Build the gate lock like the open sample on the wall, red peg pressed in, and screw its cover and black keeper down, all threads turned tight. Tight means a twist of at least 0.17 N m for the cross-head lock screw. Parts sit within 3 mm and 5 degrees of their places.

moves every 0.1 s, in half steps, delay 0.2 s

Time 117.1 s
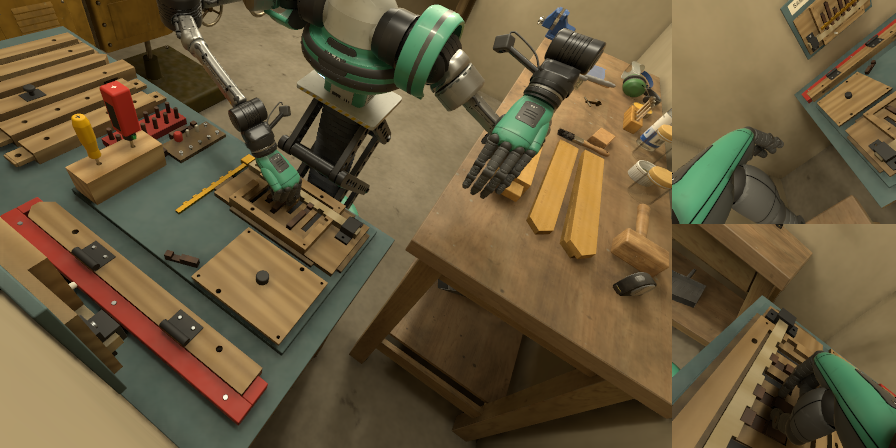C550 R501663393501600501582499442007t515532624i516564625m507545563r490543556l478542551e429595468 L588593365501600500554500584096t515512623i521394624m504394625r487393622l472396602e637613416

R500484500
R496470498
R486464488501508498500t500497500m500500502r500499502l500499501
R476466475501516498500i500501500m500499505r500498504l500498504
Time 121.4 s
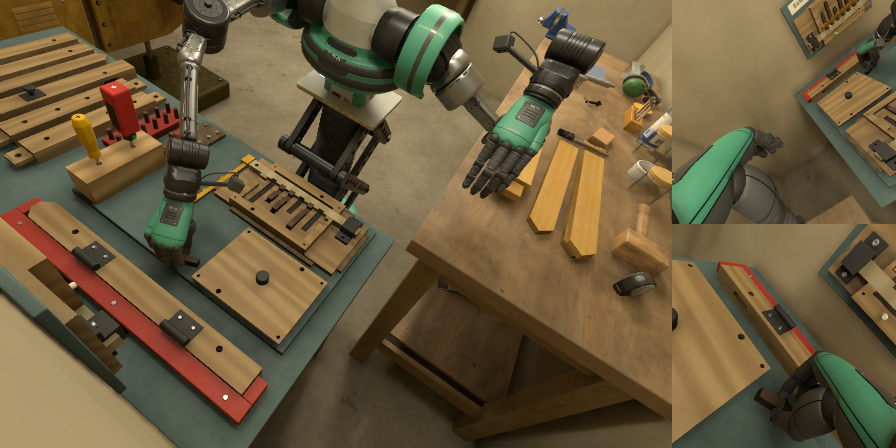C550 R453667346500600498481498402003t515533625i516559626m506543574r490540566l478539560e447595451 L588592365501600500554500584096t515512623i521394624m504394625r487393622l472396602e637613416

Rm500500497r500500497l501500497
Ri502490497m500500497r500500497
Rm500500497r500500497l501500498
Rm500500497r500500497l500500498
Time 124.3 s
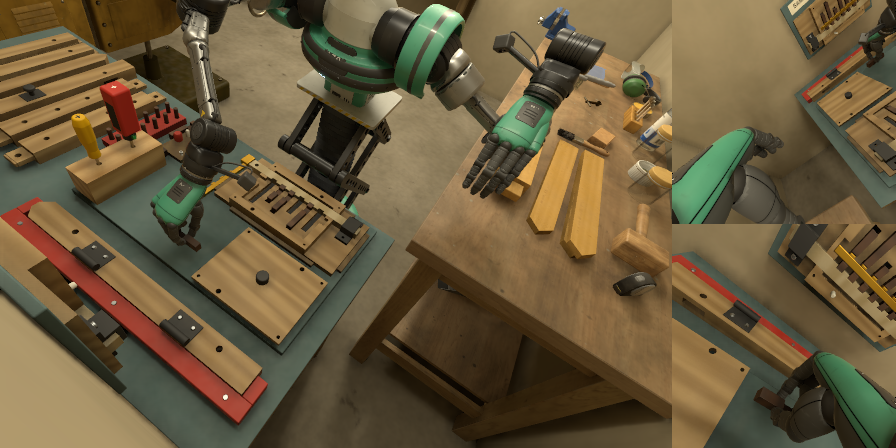C550 R454656352501600500437500423002t515534624i516558625m506545563r490542556l478541551e447584451 L588592365501600500554500584096t515512623i521394624m504394625r487393622l472396602e637613416

R506498518499536502500
R506498518499536502500
R503500519502536501500e519498491
R503500519503536499500e522496490
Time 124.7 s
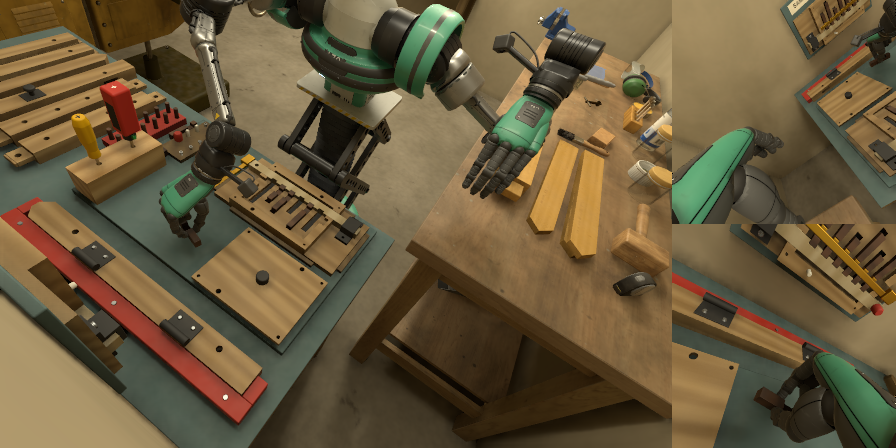C550 R455656356500600500418500443002t515534624i516558625m506545563r490542556l478541551e450583449 L588593365501600500554500584096t515512623i521394624m504394625r487393622l472396602e637613416

R501498518502536501500e517510490
R504498517501534503500e514522493
R503502519500536500500e515526491
R504502517500536500500e515528495
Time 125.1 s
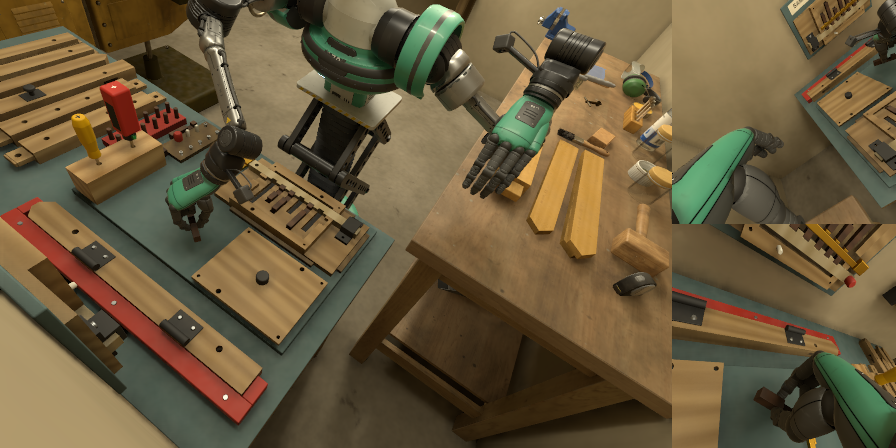C550 R456656360500600500405500467002t515534624i516558625m506545563r490542556l478541551e454586447 L588593365501600500554500584096t515512623i521394624m504394625r487393622l472396602e637614416

R504508517502536501500e519532495
R503516519502536501500e523534492
R504520517501534503500e527536492
R505526515501532503500e534538492
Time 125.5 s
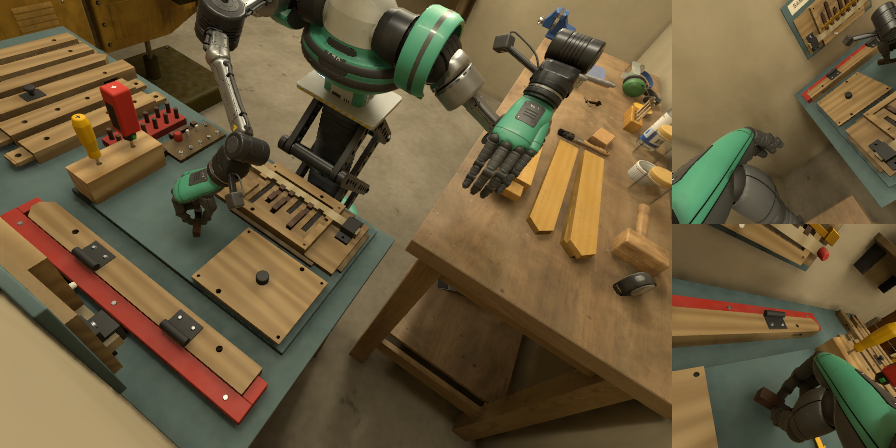C550 R457658364500600501400500494002t515534624i516558625m506545563r490542556l478541551e458592445 L588593365501600500554500584096t515512623i521394624m504394625r487393622l472396602e637614416

R505530513501528503500e535538493
R502530510501522503500e532532496
R501532507502514501500
R501522503
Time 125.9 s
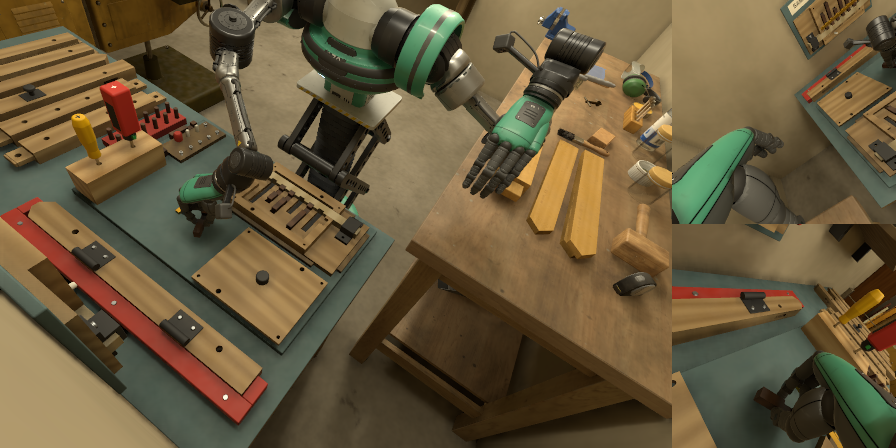C550 R457664367499600502402499517002t515534624i516558625m506545563r490542556l478541551e465600444 L588592365501600500554500584096t515512623i521394624m504394625r487393622l472396602e637613416

R500512500
hold
Rt503510497
hold
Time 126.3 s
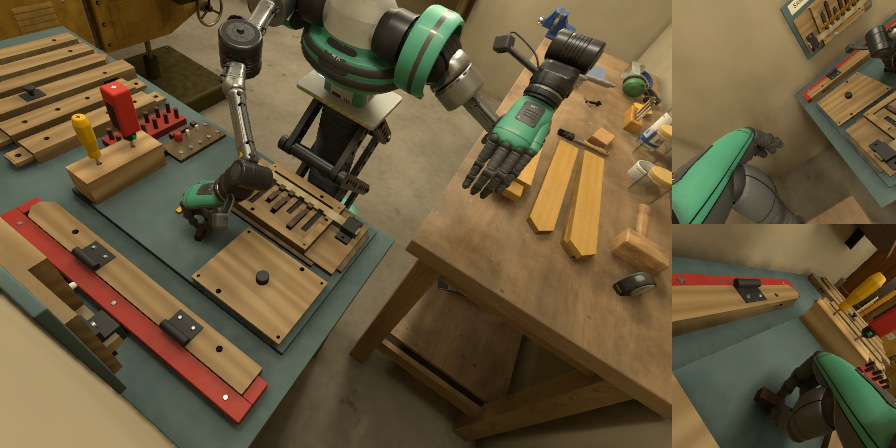C550 R458668368499600502402499521002t515534624i516558625m506545563r490542556l478541551e467602443 L588592365501600500554500584096t515512623i521394624m504394625r487393622l472396602e637613416

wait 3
Rt501505498i500495498
Rt499500500i500499500
Rt500499500i500501500
Rt500499500i500502500
Rt501498500i500502500
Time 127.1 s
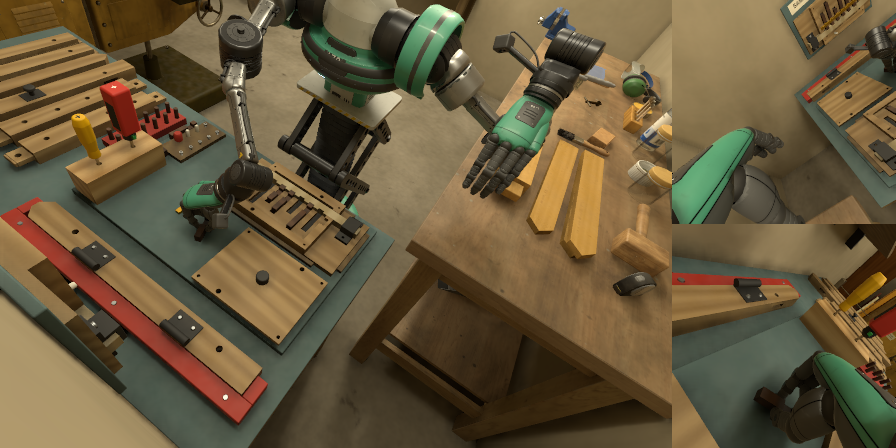C550 R457668368499600502402499521005t515533624i516559626m506545563r490542556l478541551e467602443 L588593365501600500554500584096t515512623i521394624m504394625r487393622l472396602e637613416

Rt501498500i500503500
Rt500496500i499505500m500499504r500500503l500499501
Rr500499504l501498505
Rt499498500m500498505r500497504
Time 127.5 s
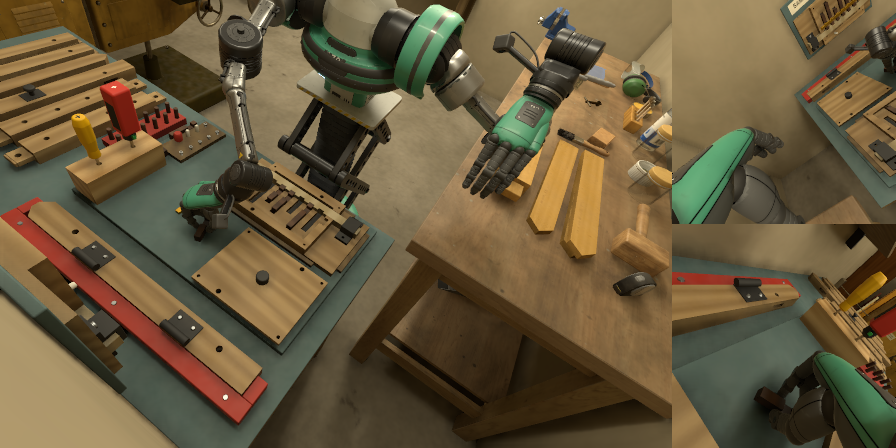C550 R457668368499600502402499521009t516530624i516563625m506544564r490542557l478541551e467602443 L588592365501600500554500584096t515512623i521394624m504394625r487393622l472396602e637613416

Rm500500506r500499505l500499503
Rm500500505r500499505l500500502
Rm500501504r500500504
R500490500l501500502
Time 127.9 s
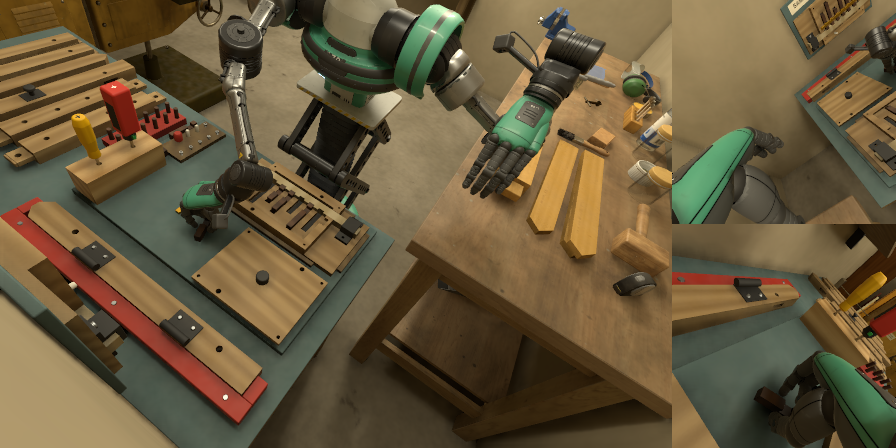C550 R457668368499600502402499521012t515528624i515566625m507543571r490540563l478539556e467602443 L588592365501600500554500584096t515512623i521394624m504394625r487393622l472396602e637613416

R500476500m500500502r500500502
R499466502500496500500r500500501l500500502
R500466500500488500500
R498476499500480500500l500500501
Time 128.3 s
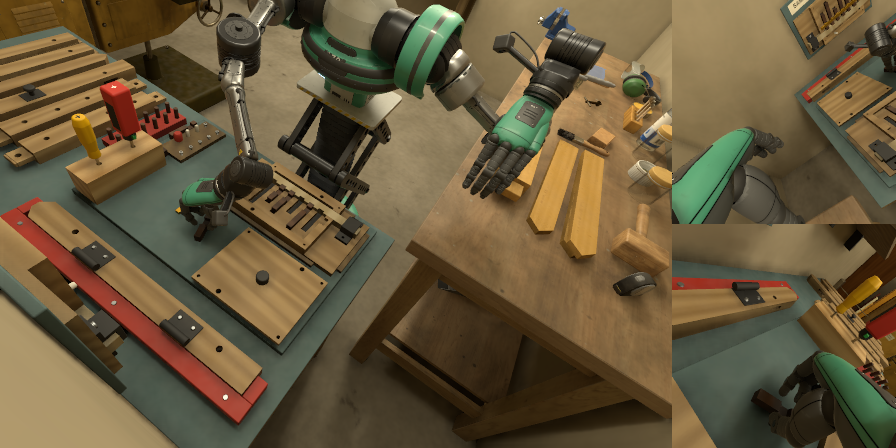C550 R458664368499600502402499520012t515528624i515566625m507543574r490540566l479539559e465600444 L588593365501600500554500584096t515512623i521394624m504394625r487393622l472396602e637613416

R500490500501472498500
R499498502501466498500e456504518
R500500500501464498500
R500500500499462497500
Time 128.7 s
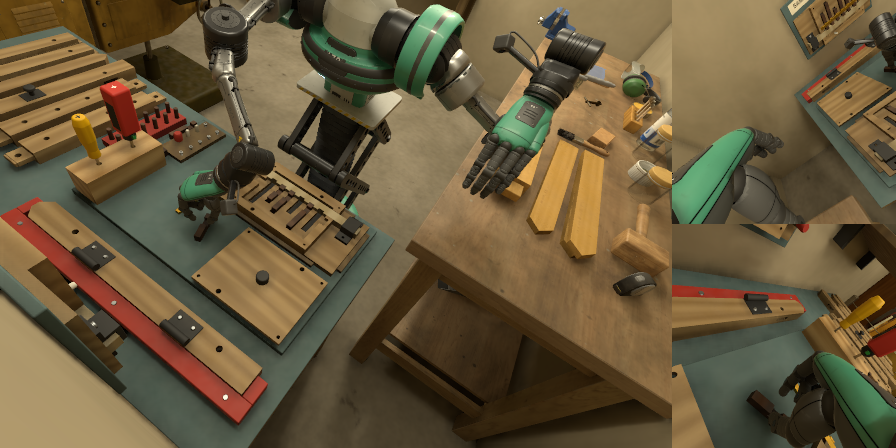C550 R457661368499600502400499500012t515528624i515566625m507543574r490540566l478539559e456598447 L588593365501600500554500584096t515512623i521394624m504394625r487393622l472396602e637613416

R500498500498462499500
R499498502500462500500
R499500502501462498500
R500500500499462497500
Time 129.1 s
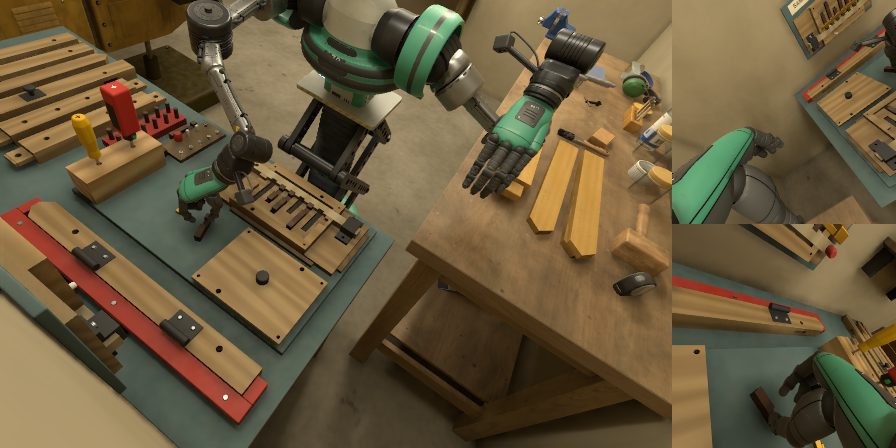C550 R457660368499600502405500468012t515528624i515566625m507543574r490540566l478539559e448598451 L588592365501600500554500584096t515512623i521394624m504394625r487393622l472396602e637613416

R500500500499462497500
R499500502501462498500
R499500502500464500500
R500500500498464499500
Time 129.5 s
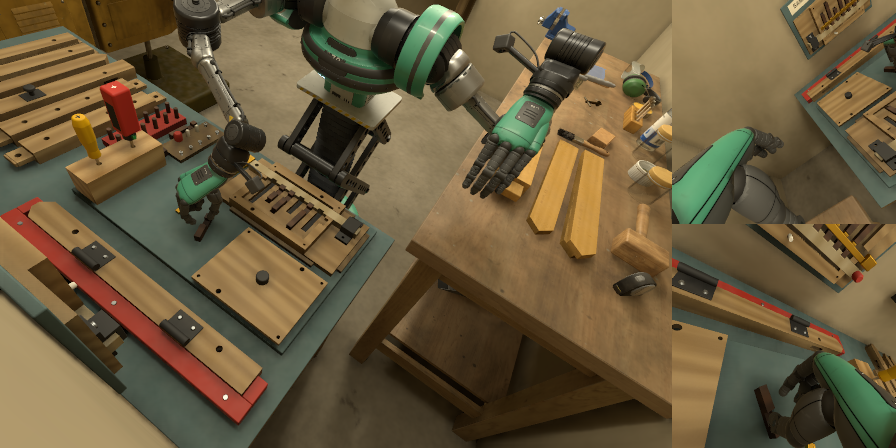C550 R457661368499600502416501445012t515528624i515566625m507543574r490540566l478539559e440597456 L588592365501600500554500584096t515512623i521394624m504394625r487393622l472396602e637613416

R502500501499462497500e473492523
R501500503499462497500
R499498502499462497500
R500498500501462498500
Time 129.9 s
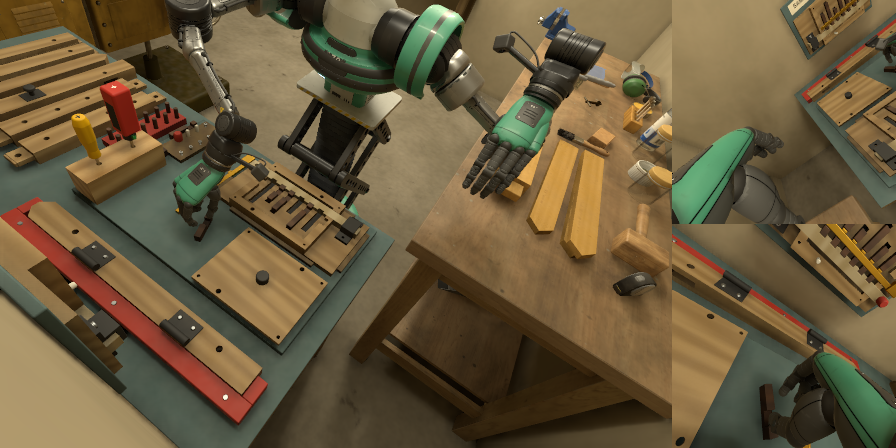C550 R457661368499600501438500421012t515528624i515566625m507543574r490540566l478539559e435596461 L588592365501600500554500584096t515512623i521394624m504394625r487393622l472396602e637613416

R500500500501462498500
R500500500499462497500
R497500501498462499500e483494519
R499500502498462499500
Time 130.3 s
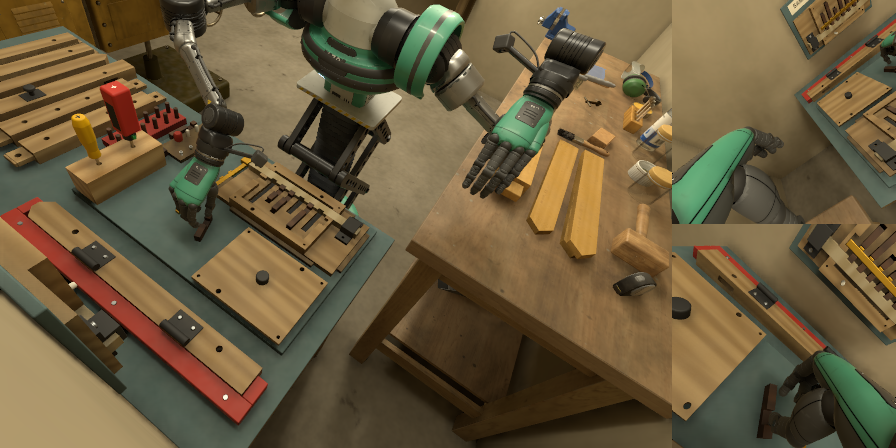C550 R458661368500600501460501408012t515528624i515566625m507543574r490540566l478539559e430596466 L588593365501600500554500584096t515512623i521394624m504394625r487393622l472396602e637613416

R500498500499464497500
R500500500501464498500
R500500500501462498500
R499500502501462498500
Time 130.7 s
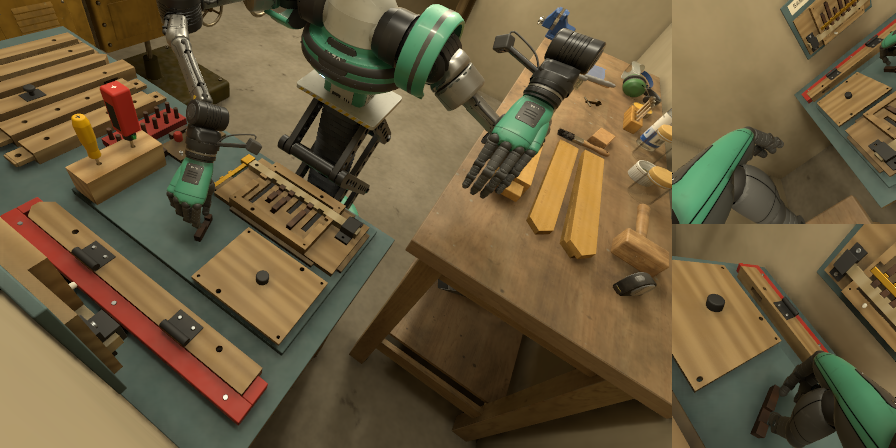C550 R457660368500600501488501401012t515528624i515566625m507543574r490540566l478539559e428596469 L588592365501600500554500584096t515512623i521394624m504394625r487393622l472396602e637613416

R499498502498462499500
R500498500498462499500
R500500500501462498500
R502500501501462498500
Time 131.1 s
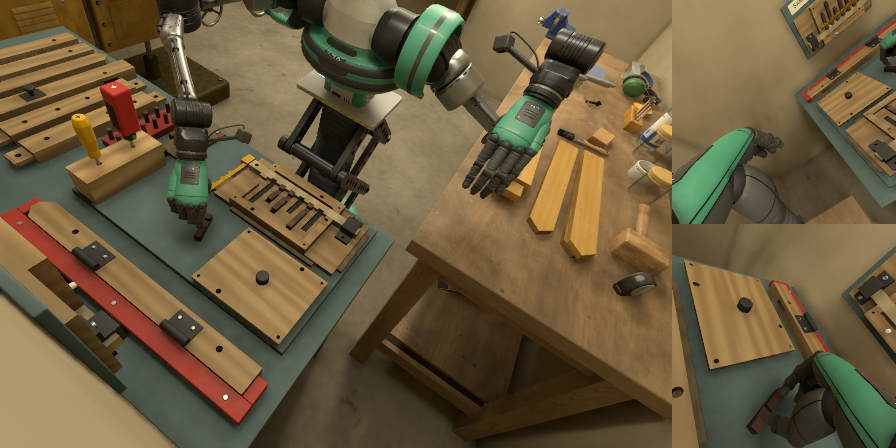C550 R457660368500600500516500401012t515528624i515566625m507543574r490540566l478539559e427597471 L588592365501600500554500584096t515512623i521394624m504394625r487393622l472396602e637613416

R500500500498460499500e504508495
R499500502498460499500
R499498502500462500500
R500498500500462500500
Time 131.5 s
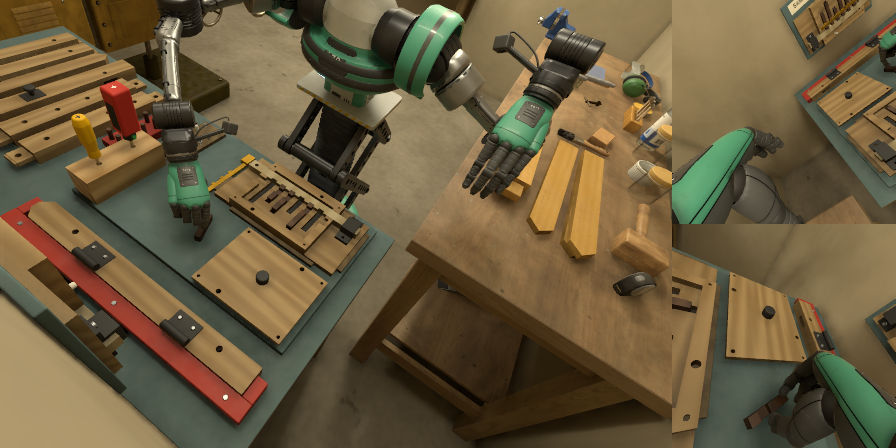C550 R457661368501600501544500410012t515528624i515566625m507543574r490540566l478539559e428599470 L588593365501600500554500584096t515512623i521394624m504394625r487393622l472396602e637613416

R500498500500462500500
R500500500501462498500
R500500500501462498500
R500500500500462500500
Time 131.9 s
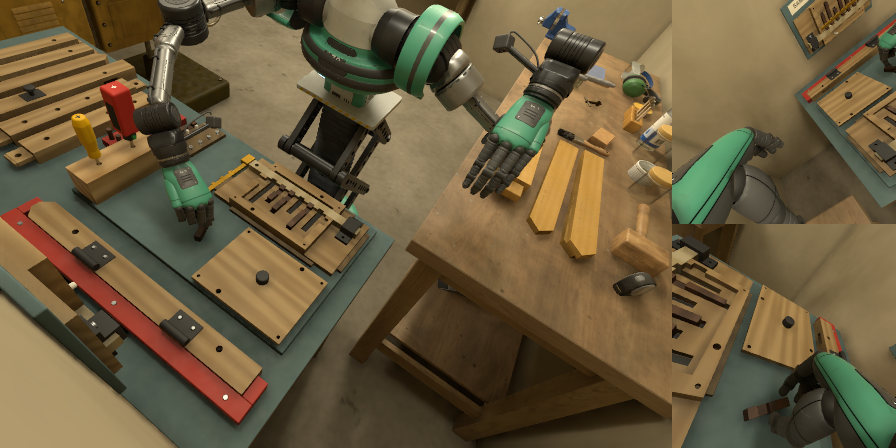C550 R457660368501600501570500429012t515528624i515566625m507543574r490540566l478539559e432602466 L588592365501600500554500584096t515512623i521394624m504394625r487393622l472396602e637613416

R500500500498462499500
R500500500500462500500
R499498502500462500500
R500498500500466500500
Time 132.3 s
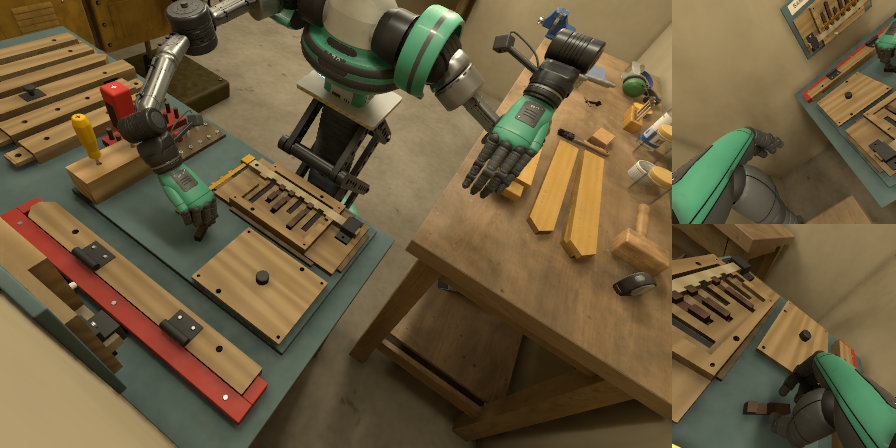C550 R457661368501600501586500449012t515528624i515566625m507543574r490540566l478539559e439604459 L588592365501600500554500584096t515512623i521394624m504394625r487393622l472396602e637613416

R498498499500470500500
R500498500500474500500
R500500500500478500500
R500500500499482502500
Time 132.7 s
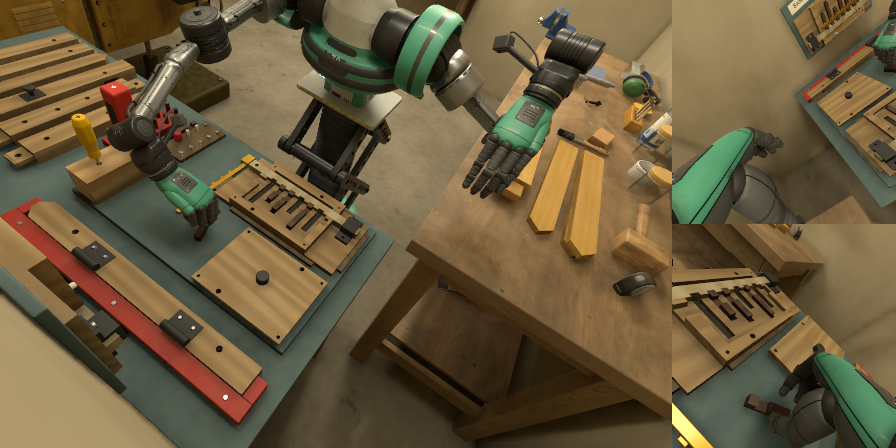C550 R457660368501600501596499472012t515528624i515566625m507543574r490540566l478539559e449602451 L588592365501600500554500584096t515512623i521394624m504394625r487393622l472396602e637613416

R500498500499488502500e553484472
R499498502500494500500e543486479
hold
hold
